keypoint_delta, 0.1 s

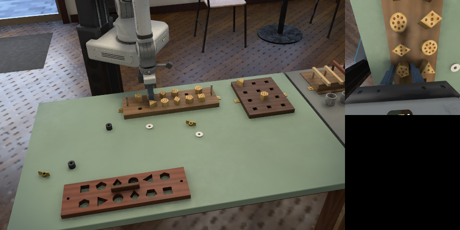R -127 825 1187, 0 100 0, 17 0 -99, 41. Base. Camera 1642, -3 62 79, 100 4 0

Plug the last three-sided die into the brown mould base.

R500493501500500505502500495 B500500500
